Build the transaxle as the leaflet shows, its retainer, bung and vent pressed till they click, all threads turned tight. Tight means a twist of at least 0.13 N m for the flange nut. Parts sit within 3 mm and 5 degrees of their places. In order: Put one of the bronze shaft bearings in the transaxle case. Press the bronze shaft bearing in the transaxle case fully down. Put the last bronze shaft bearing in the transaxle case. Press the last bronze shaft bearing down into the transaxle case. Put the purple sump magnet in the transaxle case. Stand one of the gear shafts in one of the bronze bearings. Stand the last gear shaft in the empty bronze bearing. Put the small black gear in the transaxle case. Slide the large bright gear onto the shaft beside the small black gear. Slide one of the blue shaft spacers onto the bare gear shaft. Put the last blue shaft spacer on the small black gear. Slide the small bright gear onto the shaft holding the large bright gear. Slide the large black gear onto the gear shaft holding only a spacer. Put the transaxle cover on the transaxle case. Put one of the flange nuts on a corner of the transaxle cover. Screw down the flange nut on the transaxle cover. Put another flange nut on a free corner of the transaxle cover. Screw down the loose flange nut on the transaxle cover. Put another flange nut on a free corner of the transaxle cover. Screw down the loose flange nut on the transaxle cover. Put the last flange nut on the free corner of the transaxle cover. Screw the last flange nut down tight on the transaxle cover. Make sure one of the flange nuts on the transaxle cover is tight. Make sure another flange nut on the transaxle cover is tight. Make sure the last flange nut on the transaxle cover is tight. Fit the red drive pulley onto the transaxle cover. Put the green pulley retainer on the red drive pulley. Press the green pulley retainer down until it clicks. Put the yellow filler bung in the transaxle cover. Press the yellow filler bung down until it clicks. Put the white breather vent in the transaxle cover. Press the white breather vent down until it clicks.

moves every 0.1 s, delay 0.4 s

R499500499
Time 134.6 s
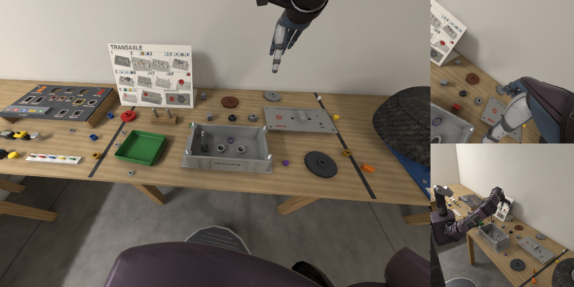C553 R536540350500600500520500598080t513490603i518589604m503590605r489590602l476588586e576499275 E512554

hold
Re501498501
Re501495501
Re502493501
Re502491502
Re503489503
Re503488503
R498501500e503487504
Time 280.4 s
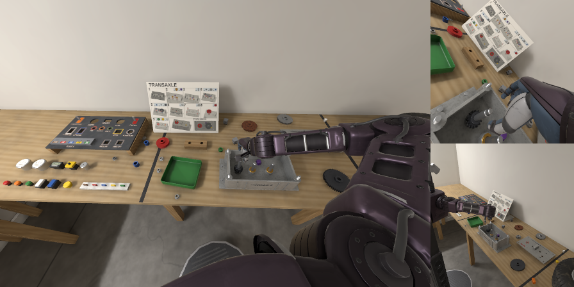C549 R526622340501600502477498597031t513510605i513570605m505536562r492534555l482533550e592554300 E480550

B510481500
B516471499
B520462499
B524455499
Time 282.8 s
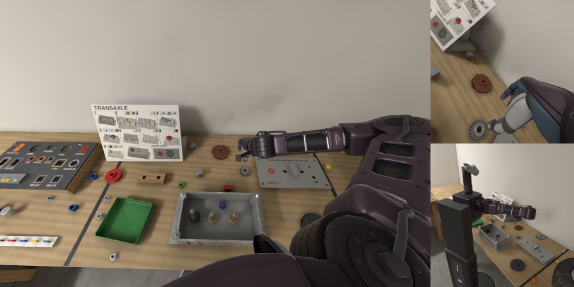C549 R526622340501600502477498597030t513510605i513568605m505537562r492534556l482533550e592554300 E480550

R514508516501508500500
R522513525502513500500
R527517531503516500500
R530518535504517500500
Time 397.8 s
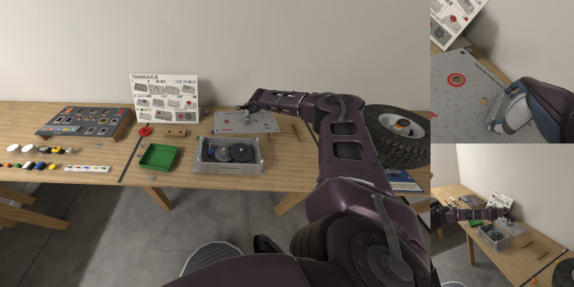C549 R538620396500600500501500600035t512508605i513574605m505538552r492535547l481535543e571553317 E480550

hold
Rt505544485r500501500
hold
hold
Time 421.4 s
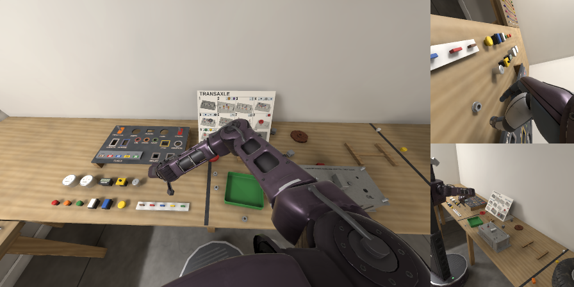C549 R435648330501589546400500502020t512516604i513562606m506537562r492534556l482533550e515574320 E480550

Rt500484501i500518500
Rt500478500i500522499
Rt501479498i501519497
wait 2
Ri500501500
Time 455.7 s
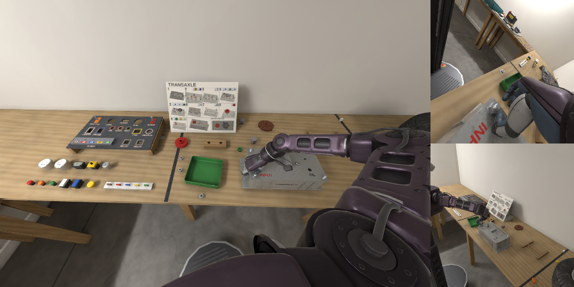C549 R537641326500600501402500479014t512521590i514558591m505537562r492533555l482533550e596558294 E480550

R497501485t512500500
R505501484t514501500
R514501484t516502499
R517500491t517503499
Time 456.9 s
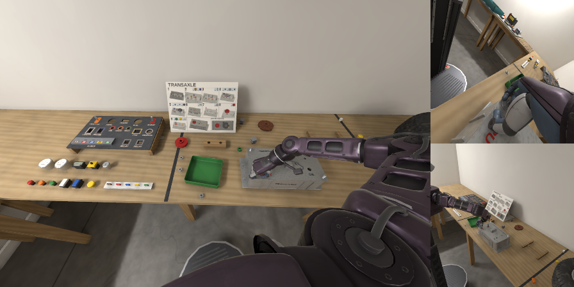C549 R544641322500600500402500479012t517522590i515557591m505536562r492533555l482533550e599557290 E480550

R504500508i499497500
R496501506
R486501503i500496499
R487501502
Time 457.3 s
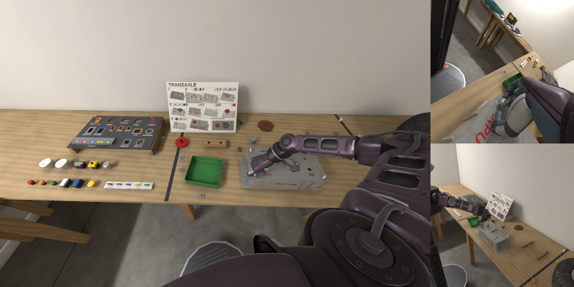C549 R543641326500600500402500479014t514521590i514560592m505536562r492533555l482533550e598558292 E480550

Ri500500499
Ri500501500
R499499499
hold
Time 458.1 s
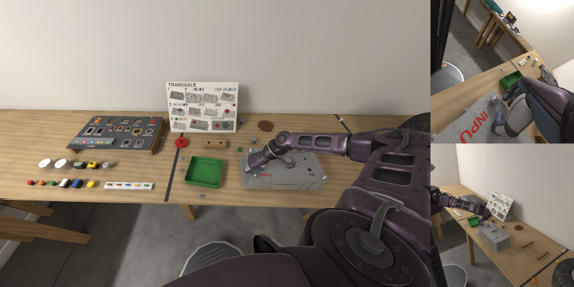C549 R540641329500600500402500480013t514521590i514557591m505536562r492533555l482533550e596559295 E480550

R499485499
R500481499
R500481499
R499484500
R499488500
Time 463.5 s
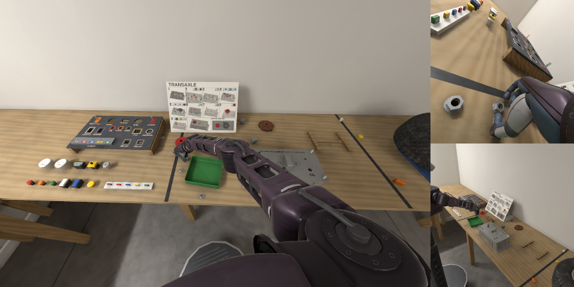C549 R451664363500600500411500546019t514517590i514562591m505536562r492533555l482533550e513588313 E480550

Rt500505500i500495500
hold
Ri500495500
Ri500495500
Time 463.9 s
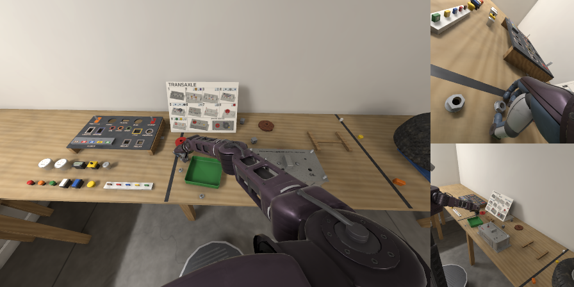C549 R451665363500600500411500546019t514517590i514562591m505536562r492533555l482533550e512588312 E480550

Ri500495500
Rt500501500i500495500
Rt501503500i501495500
Rt501503500i501495500
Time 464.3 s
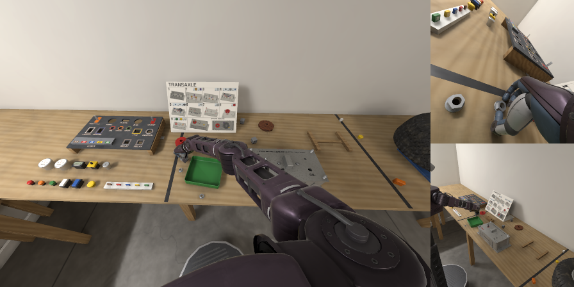C549 R451665363500600500411500546012t514522590i514557592m505536562r492533555l482533550e512588312 E480550

Rt500504500i500495500
Rt500501500i500498499
Rt500503498i501497497m500500498r500500498l500500498
Rm500500497
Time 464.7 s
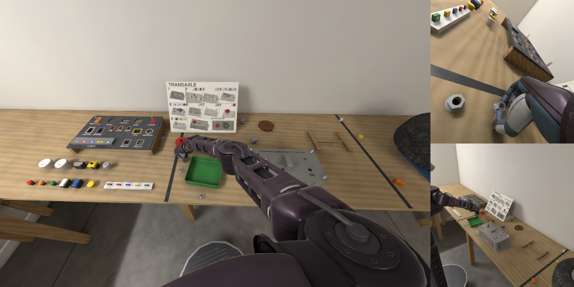C549 R451665363500600500411500546007t514524590i515551592m505536562r492533555l482533550e512588312 E480550

Rt501505498i501495498r500500497
Rt500504499m500500497l500500498
Rm500500497r500500498
Rr500500498l501500498
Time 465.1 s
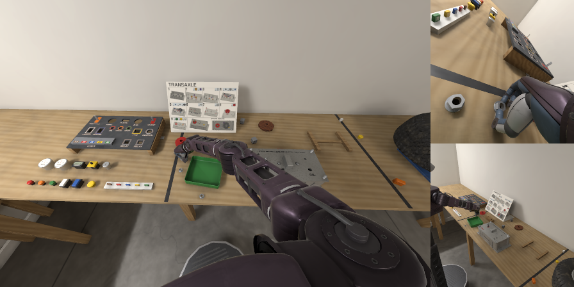C549 R451665363500600500411500546006t514524591i515550592m505536562r492533555l482533549e512588312 E480550

Rm500500497r500500498l501501498
R500498499
R499490499
R499481499m500501499r500501499l500501499
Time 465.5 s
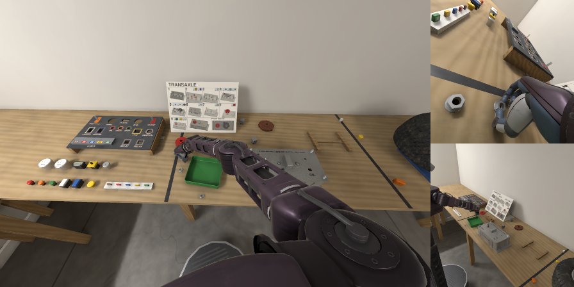C549 R451665363500600500411500546006t514525590i515551592m505536557r492533552l482533546e512588312 E480550

R499475499
R500473498e516478515
R500476498e513479512
R500481498r500501499
R500487499
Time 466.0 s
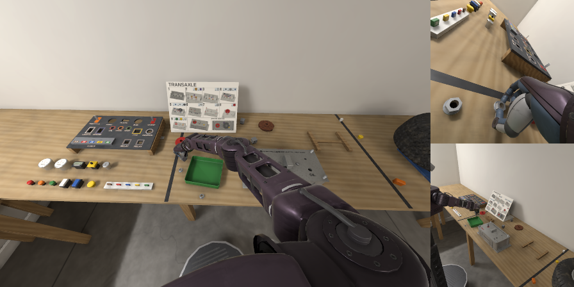C549 R451662363500600500411500546006t514525590i515551592m505536555r492533550l483534545e516586315 E480550

R499490499
R499494498
R499496498
hold
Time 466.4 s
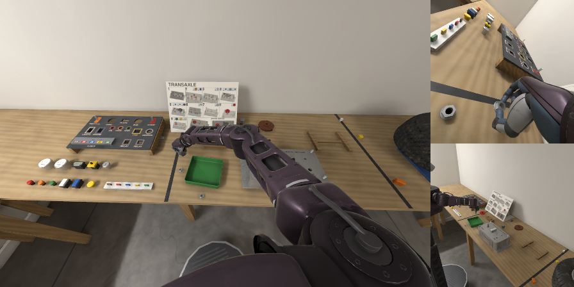C549 R451652363500600500411500546006t514525590i515551592m505537554r492534549l482535544e521578320 E480550

hold
hold
B496498500
B485492500
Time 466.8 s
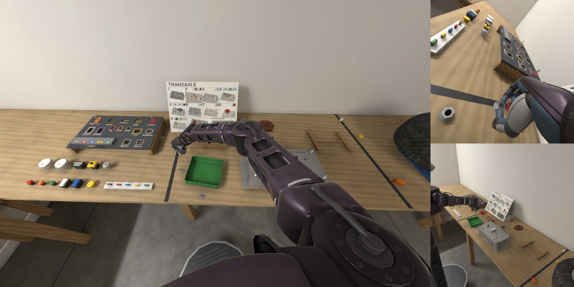C549 R451649363500600500411500546006t514525590i515551592m505537554r492535549l482535544e522576321 E480550

B472485500
B465481500
R505496496 B468483499
B478488499
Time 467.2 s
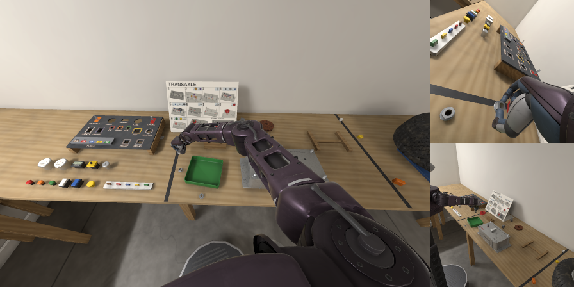C549 R451649363500600500411501546006t514525590i515551592m505537554r492535549l482535544e523576321 E480550

hold
hold
hold
hold
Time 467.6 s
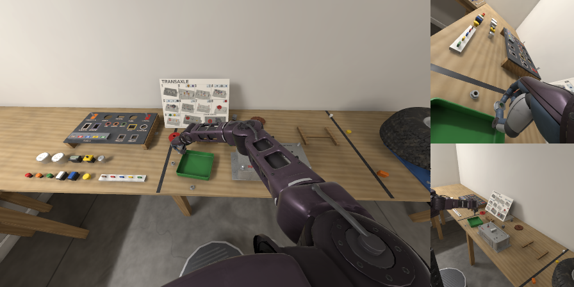C549 R450648364500600501411500546006t514525590i515551592m505537554r492535549l482535544e520576324 E480550

hold
hold
hold
hold
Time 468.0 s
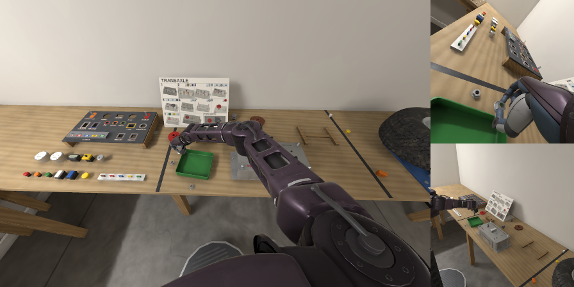C549 R451649363501600500411501546006t514525590i515551592m505537554r492535549l482535544e523576320 E480550

hold
hold
R511496499500497500500
R524492501500494500500
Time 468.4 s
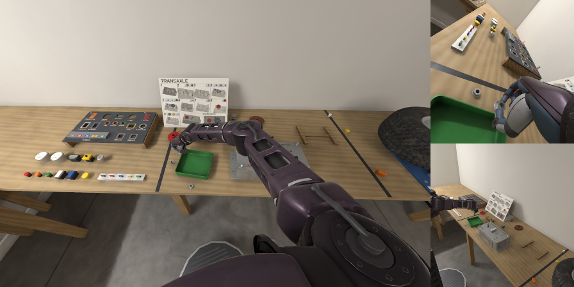C549 R451649363500600500411500546006t514525590i515551592m505537554r492535549l482535544e522576321 E480550

R537489503500490500500
R546487503500487500500
R552486503500486500500
R552485503500486500500
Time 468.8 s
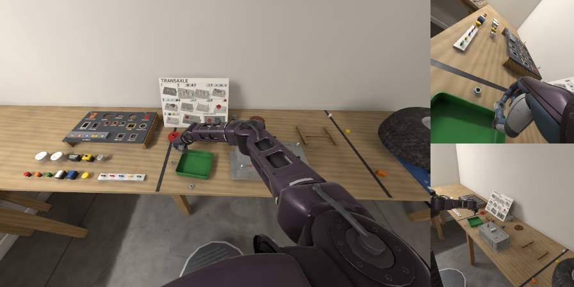C549 R454648363500600500410500544006t514525590i515551592m505537554r492535549l482535544e524576321 E480550

R552485503500485500500e538496495
R553485503500485500500e535494494
R552485503500486500500e531495493
R553485503500486500500e527496493
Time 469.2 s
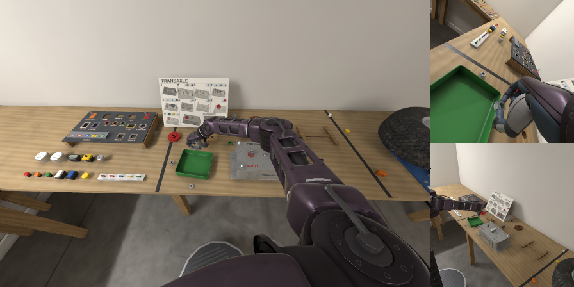C549 R474643365500600500404500527006t514525590i515551592m505537554r492535549l482535544e542574322 E480550

R553486504500485499500e521494494
R551486504500485499500e516493496
R547486503499487500500e512493497
R543488503499488500500
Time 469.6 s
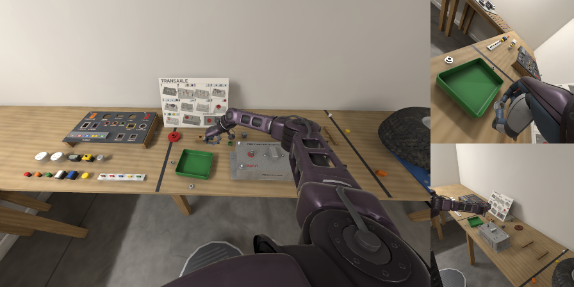C549 R496636367500600501400500506006t514525590i515551592m505537554r492535549l482535544e557572319 E480550

R536491502500490499500
R526496501500492499500
R516502500
R507506499500498500500
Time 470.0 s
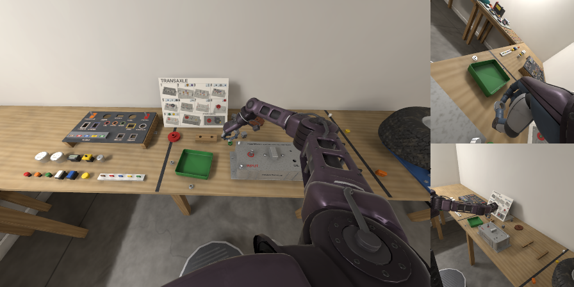C549 R517631369499600500401499486006t514525590i515551592m505537554r492535549l482535544e565569317 E480550

R501505499
R499503499
R499501499500500499500
hold
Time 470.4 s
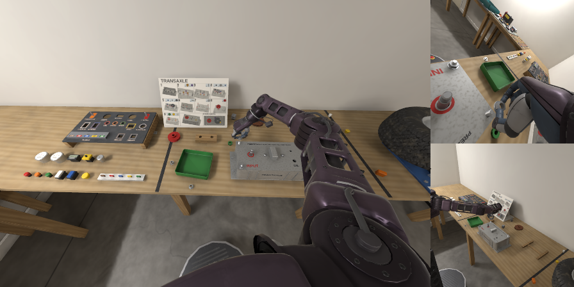C549 R528630370500600500403500477006t514525590i515551592m505537554r492535549l482535544e566569317 E480550

hold
hold
hold
hold
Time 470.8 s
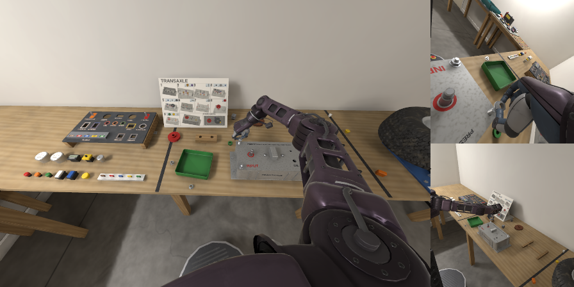C549 R528632370500600500403500476006t514525590i515551592m505537554r492535549l482535544e565570317 E480550

R499505499
R499511499
R499511499
R499508498t502504499r500501499
R499505498
R499503499
R499502499
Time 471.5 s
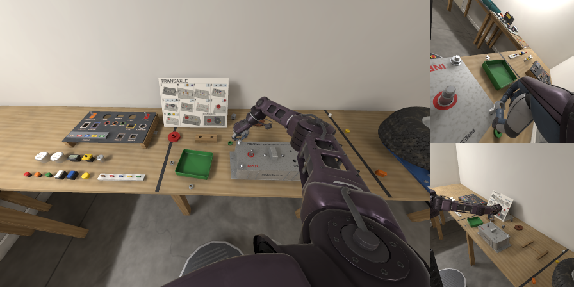C549 R528634370500600500403500476006t514525590i515551592m505537554r492535549l482535544e563571317 E480550

hold
hold
hold
hold
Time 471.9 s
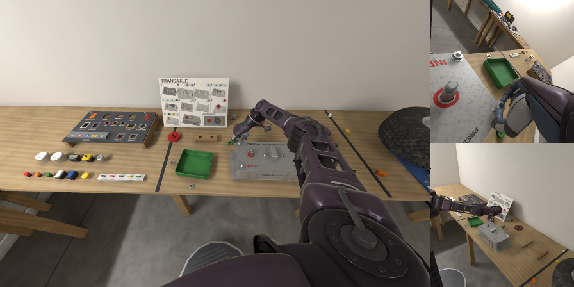C549 R528637370500600500403500476006t516525591i515550592m505537554r492536548l482535544e562573318 E480550

hold
R499498498
Rt500505498
hold
hold
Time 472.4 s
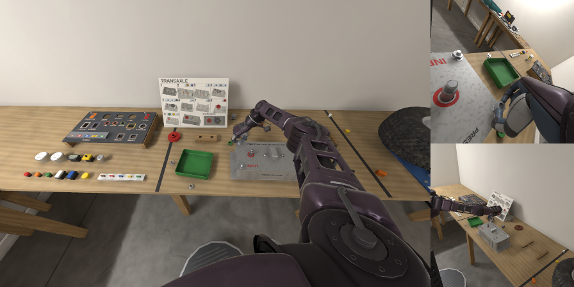C549 R527637370500600500403500476006t516525591i515550592m505537554r492536548l482535544e562573317 E480550

R500503498
R500507498500501500500
R499505499500508500500
R499501499501515500500
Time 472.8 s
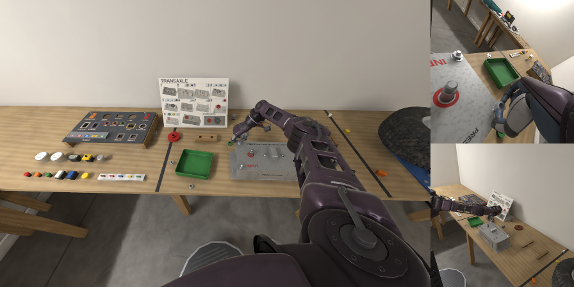C549 R527637370500600500403500476006t515525591i515550592m505537554r492536548l482535544e562573317 E480550

R500499498501518500500
R500500498500519500500e521495491
R499500498500519500500
R500500498500519500500
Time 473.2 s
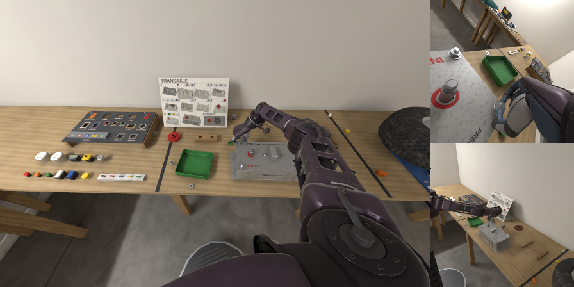C549 R528639370500600500401500484006t515525591i515550592m505537554r492536548l482535544e562574317 E480550

R500500498500519500500
R500500499500518500500
R499500498500512500500
hold
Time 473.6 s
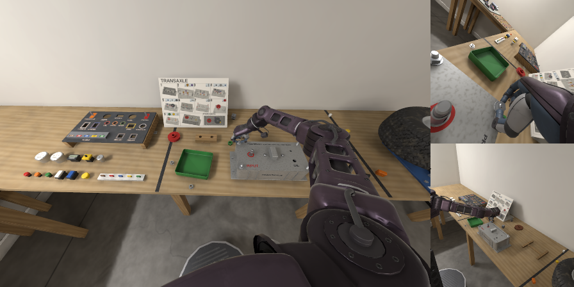C549 R528639370500600500401500511006t515525591i515550592m505537554r492536548l482535544e571572313 E480550

hold
hold
Rt500502499i500497499
Rt499500500i500499500
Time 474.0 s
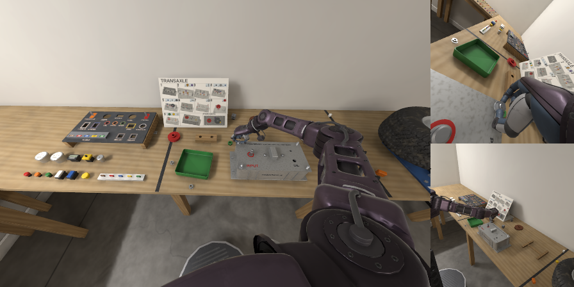C549 R528639371500600500405500531006t514525590i515550592m505537554r492536548l482535544e576570310 E480550

Rt500498500i500502500
R499500499t500495500i500504500
Rt500494501i499508500m500500502r500500501l500500501
Rt500496500i499508500m500499505
Rt501500500i499504500m500500505r500498505l501498503
Rm500500505
Rt500502500i500499500r499500503l500499502
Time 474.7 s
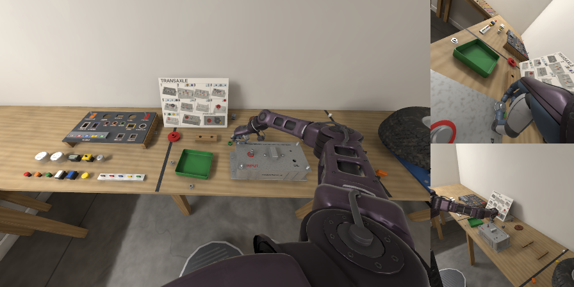C549 R528639370500600500405500531011t514522591i515553592m505537554r492536548l482535544e577570310 E480550

Rm500500502r499500503l500500501
Rm500500501r500500502l500500501
Rm500500501l500500501
Rr500500501l500500501
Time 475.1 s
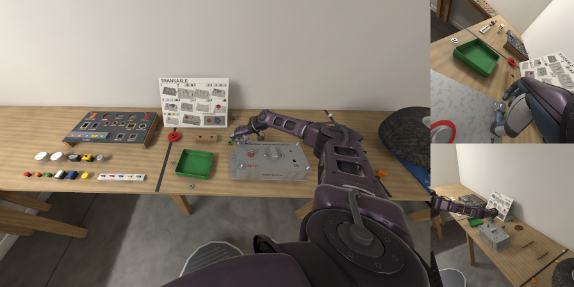C549 R528639370500600500405500531015t514520591i514559592m505537560r492534553l483533547e577570310 E480550

R499499494l500500502
R499499484
R503499482
R510499491
R510499501
R502500505
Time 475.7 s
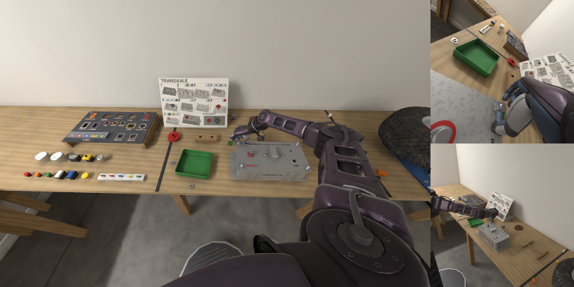C549 R528639370500600500405500531014t514521591i514558592m505537562r492534555l482533549e577570310 E480550

R497500507
R497499509
R501499510
R504500509i499499499
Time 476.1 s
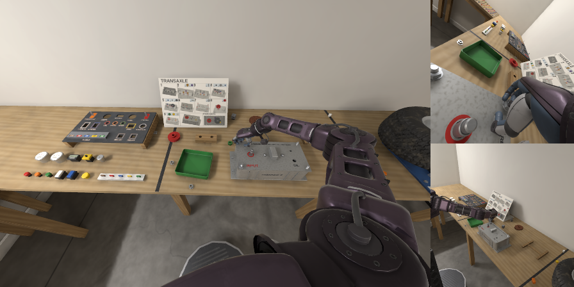C549 R531639366500600500405500531014t514521591i514558592m505537562r491534555l482533550e581569307 E480550

R507500506
R508500503i499497499
R504500504i500496499
R495500508i500495499
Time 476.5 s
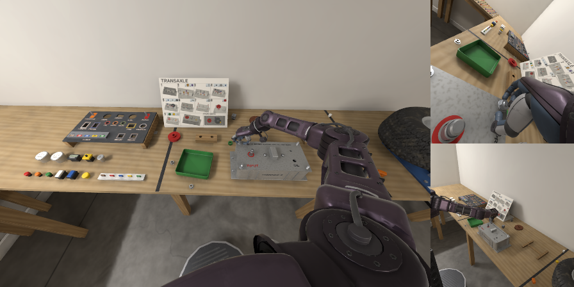C549 R530639369500600500405500531014t514521591i514560592m505537562r491534555l482533550e579570309 E480550

R486500508i500495499
R480500503i500498500e489499508
R484500498i500501500
R494499494
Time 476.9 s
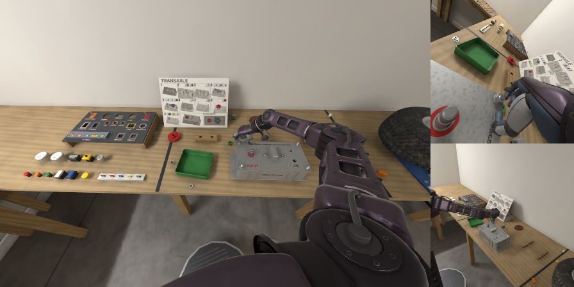C549 R532639372500600500405500531015t514521591i514560592m505537562r491534555l482533550e577571310 E480550

R499499491
R499499489t505502498
R497499488
R493499488t506502498
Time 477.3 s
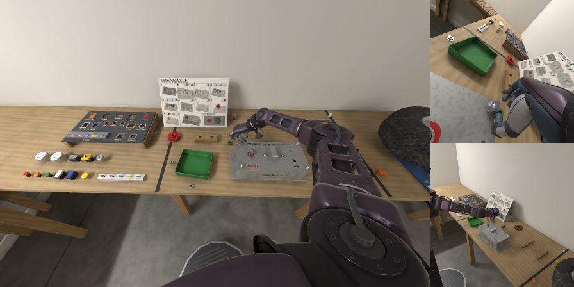C549 R526639374500600500405500531015t512519592i514556591m505537562r491534555l482533550e573571312 E480550

R491499491t505503498
R488499495
R493499495
R505499490t499502499
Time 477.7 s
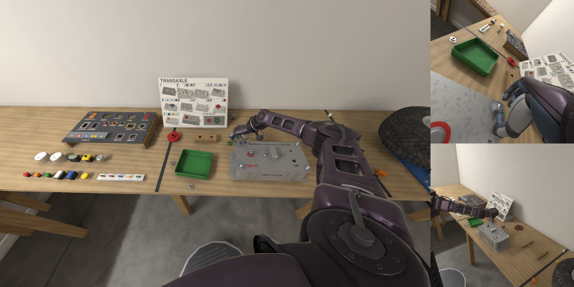C549 R526639371500600500405500531015t512519591i514558591m505537562r491534555l482533550e575570310 E480550

R516499490t498500500
R521499494t498499501
R515499500t498499501
R503499504
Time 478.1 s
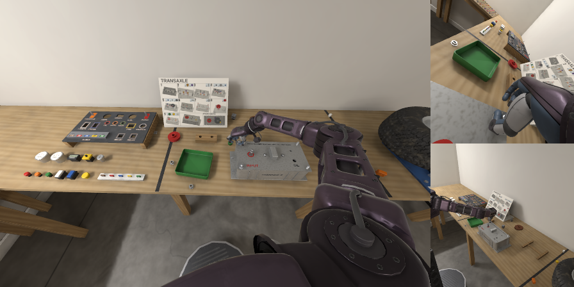C549 R524639368500600500405500531013t517522590i514558591m505537562r491534555l482533550e577570310 E480550

R496500506t499499500
R497499509
R500499510i499502501
R504499511
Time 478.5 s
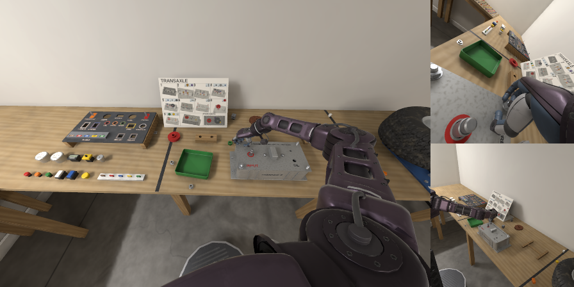C549 R531639366500600500405500531013t515522590i514558591m505537562r491534555l482533550e581569308 E480550

R507500508i499499500
R509500504
R504500504i500497499
R495501508i500495499
